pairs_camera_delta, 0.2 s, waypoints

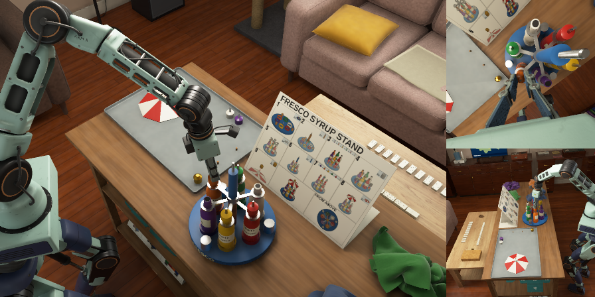R -28 66 1227, 15 61 78, 29 73 -62, 19. Base. Camera 1184, -1 -65 -76

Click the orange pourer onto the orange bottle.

position x=+0 y=+0 z=+0 rotation rx=-0.3 ry=-0.6 rz=-0.7 grip=+7 | base forward=+0 left=+0 turn_left=+0.0
